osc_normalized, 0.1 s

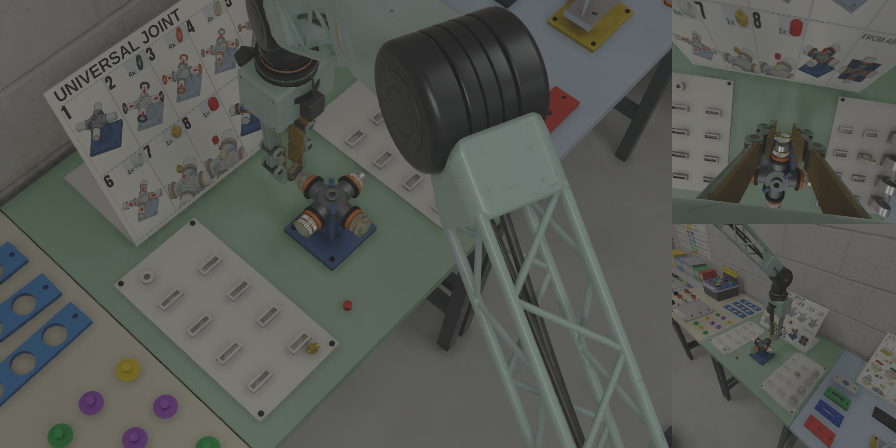R 907 -360 107, 0 1 -100, 0 -100 -1, 31. Base. Camera 293 255 1359, 33 -40 -86, -74 -68 3

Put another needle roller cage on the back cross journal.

[-0.013, 0.000, 0.001, 0.000, 0.000, 0.000, 0.74, 0.000, 0.000, 0.000]
